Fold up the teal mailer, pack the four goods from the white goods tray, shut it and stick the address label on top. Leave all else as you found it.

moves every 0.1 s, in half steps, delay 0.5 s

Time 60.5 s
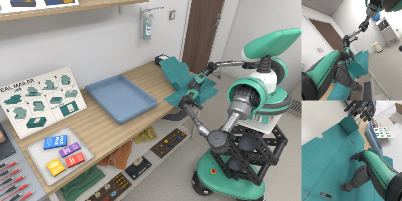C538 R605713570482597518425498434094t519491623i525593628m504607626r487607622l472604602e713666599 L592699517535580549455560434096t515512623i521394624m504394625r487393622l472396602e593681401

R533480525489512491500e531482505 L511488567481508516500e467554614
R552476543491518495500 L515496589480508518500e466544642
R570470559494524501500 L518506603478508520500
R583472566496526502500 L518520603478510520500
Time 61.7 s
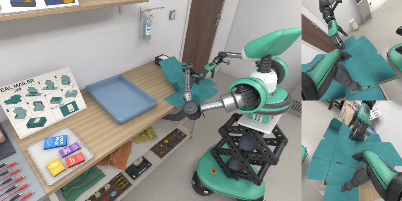C538 R632700591495600497407495463096t516488623i522605624m504607626r487607622l472604602e737656596 L594698554504600502431504427096t515512623i521394624m504394625r487393622l472396602e570680458

R454522585502516500500e438514524 L500530500500500500500
R436532581502512500500e424522524
R438532564502508500500e428520519 L498526498
R461520534
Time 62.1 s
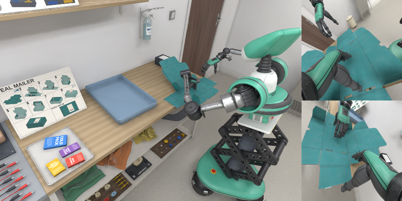C538 R640697611494600497401494484096t516488623i522605624m504607626r487607622l472604602e746652593 L593713558502600500430502428096t515512623i521394624m504394625r487393622l472396602e573684462

R487506511502502500500 Lm499498502
Lt500498501
R498500500
hold
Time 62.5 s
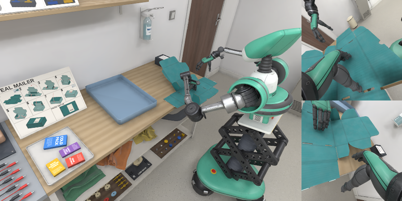C538 R630701628495600498400495495096t516488623i522605624m504607626r487607622l472604602e734655597 L593715558502600503430503428096t515513622i521394624m504395624r487393622l472396602e574685461

R496502502 Lm499498502
Re498522496 Lt500498500
Re495538494
Re493542493 Lm499497501
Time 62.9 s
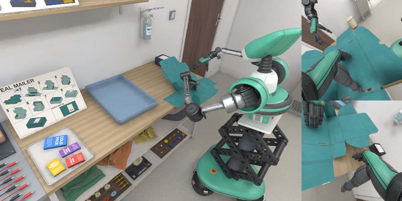C538 R628702630495600499400495496096t516488623i522605624m504607626r487607622l472604602e729656599 L593715558502600503430504428096t515513623i521394624m504395625r487393622l472396602e574685461

Re491540493
Re489542491 Lt501497501m498497501
Re485544489
R496502502e483546488 Lt501496501
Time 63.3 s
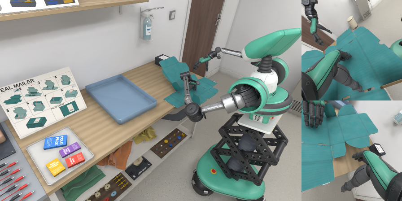C538 R627702630495600499400495496096t516488623i522605624m504607626r487607622l472604602e729658598 L593715558502600503430504428096t515513623i521394624m504394625r487393622l472396602e574685460

Re481546486 Lt501495501
Re476548482
R498502502e472548481
R498504500e468548479
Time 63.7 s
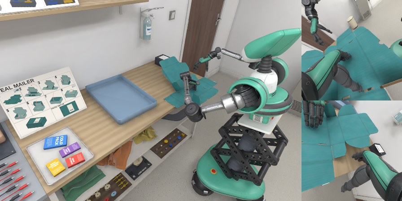C538 R627702630495600499400494496096t516488623i522605624m504607626r487607622l472604602e727667597 L593715558502600503430504428096t515513622i521394624m504394625r487393622l472396602e574686460

R483516490500500496500e462544480 Lm498498500
R466528477501500494500e464530483
R466534465501498494500
R480528456501494494500
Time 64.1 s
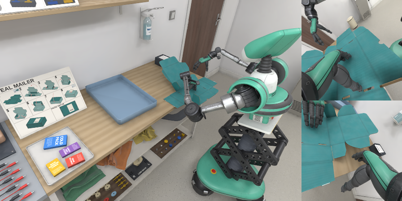C538 R627702630494600499400494496096t516488623i522605624m504607626r487607622l472604602e723676594 L593715558502600503430504429096t515512623i521394624m504393626r487393622l472396602e574685460

R507512451502490496500
R529496447504488498500i500501500
R536494440513488505500
R531498431523492512500i503498501
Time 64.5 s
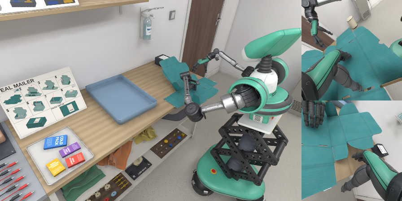C538 R623706627497600499400497496096t516488623i522605624m504607626r487607622l472604602e716685590 L593715558502600503430503429096t515511623i521394624m504393625r487393622l472396602e574685461

R512504422529498509500i505498501
R493496426529504507500i504500500 Lm497499501
R473498432524508504500i505501500
R462502439520512502500i504503499
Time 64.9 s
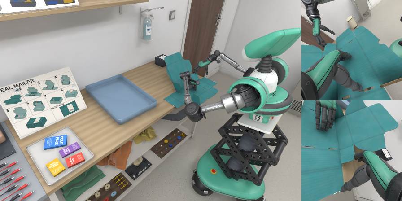C538 R626705617497600503400497492096t516488623i516607623m504607626r487607622l472604602e720687588 L593715558502600503430503429096t516512623i521394624m504393625r487393622l472396602e574685461

R455508450516512498500i503505499 Lm498499502
R450514461513512493500i502505498
R449520473511510489500i501505498
R452526483509510487500i500504499
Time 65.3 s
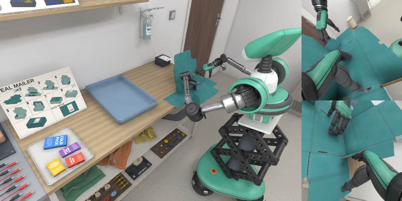C538 R627704603490597523401492491096t516488623i521602625m504607626r487607622l472604602e733689583 L593715558502600503430503429096t515512623i521394624m504393625r487393622l472396602e574685461

R461528492505508487500i499503499
R470524499501506490500
R482514502499502494500i499500500
R494506503i499499500 Lm498500501
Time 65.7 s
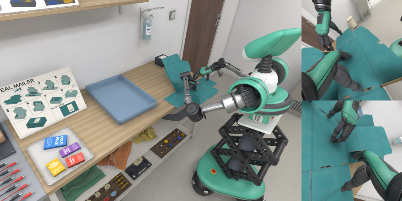C538 R619706593495594534400495500096t516488623i524605624m504607626r487607622l472604602e724694582 L593715558502600503430504429096t515511623i521394624m504393625r487393622l472396602e574685461

R530490515489490509500i499499500
R569472529478478520500
R596464535471474533500i499500500m500500499e654470497
R603470528470476539500e666464476
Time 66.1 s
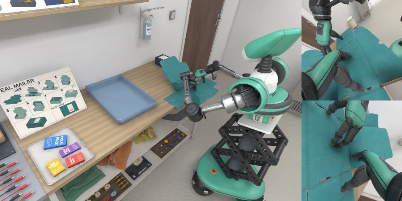C538 R612710591505593537400503505096t516488623i523607624m504606626r487607622l472604602e712696581 L593715558502600503430504429096t515511623i521394624m504393626r487393622l472396602e574685461

R598478520472482541500e656464453
R592484515474484541500e621488426 Lm498500501
R587492508474484543500e585522399
R588502499474484545500e553548382
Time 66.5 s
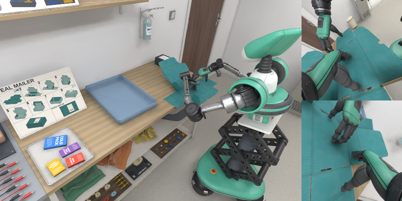C538 R620707594493596528400494496096t516488623i522606624m504607626r487607622l472604602e721694582 L593715558502600503430504429096t515511623i521394624m504393625r487393622l472396602e574685461

R585510490476484545500e526556377
R580516480480482546500
R574528473482480542500
R567542469485480536500
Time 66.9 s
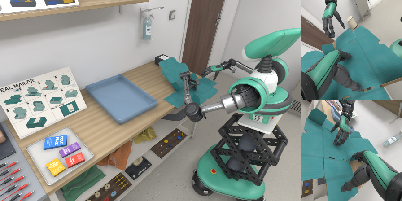C538 R639702596462592507408463486096t516488623i521606624m504606625r487607622l472604602e751689572 L593715558502600503430504429096t515512623i521394624m504393625r487393622l472396602e574685461

R561560468490478525500
R553578467493478515500
R539592472495478507500 Lm498501501
R526602481496480502500
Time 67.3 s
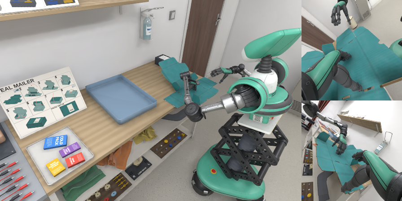C538 R655703592434575489427433484096t516488623i521606624m504606625r487607622l472604602e758700548 L593715558502600503430504429096t515512623i521394624m504393625r487393622l472396602e574685461

R507598485498484500500e485508515
R488586483500488498500 Lm498501501
R472556479500492498500
R461526474
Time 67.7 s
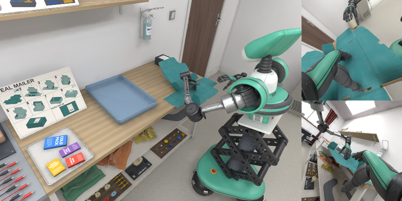C538 R667715584426562474442422479096t516488623i521606624m504606625r487607622l472604602e756704534 L593715558502600503430504429096t515512623i521394624m504393625r487393622l472396602e574685461

R463492475
R476462484
R483440490m500500501
R479430486
